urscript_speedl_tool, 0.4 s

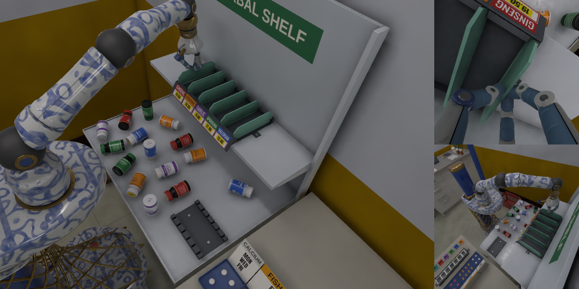R -53 699 992, 11 99 11, -58 -2 81, 0, tips 0 -11 146, 6 4 145, -5 4 145. Base. Camera 1728, 4 76 65, 100 -5 0

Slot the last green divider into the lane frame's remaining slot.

speedl(in_tool([-0.002, 0.000, 0.013, 0.00, 0.05, 0.00]), a=5)
rq_move(246)
set_thumb([0.000, 0.000, 0.000])
set_index([0.000, 0.000, 0.000])
set_middle([0.000, 0.000, 0.000])
set_base([0.000, 0.000, 0.000])
